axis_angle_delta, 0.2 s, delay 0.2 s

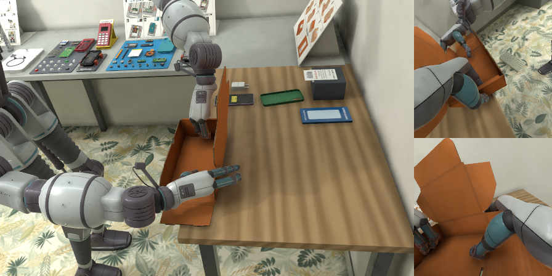R 631 -220 780, 30 81 -50, 94 -18 28, 112, tips 28 0 153, 30 133 152, 6 131 154. L 590 -10 781, 1 19 -98, 9 98 19, 3, tips 21 -41 152, 25 -65 153, 5 -65 151. Base. Camera 747 -985 1531, -12 77 -62, 99 6 -11

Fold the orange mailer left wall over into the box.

right position: -0.3 -1.1 -0.1; rotation: -0.61 -0.76 0.22 3.3; gripper: 11.9; thumb: -3.1 -5.0 -2.8; index: 0.0 1.7 -1.3; middle: 0.0 1.8 -1.2
left position: 0.3 -0.1 -0.6; rotation: -0.76 -0.65 0.07 0.2; gripper: 0.0; thumb: 0.5 -3.2 -1.3; index: 0.4 2.0 -0.9; middle: 0.1 0.7 -0.3
base: 0.0 0.0 0.0
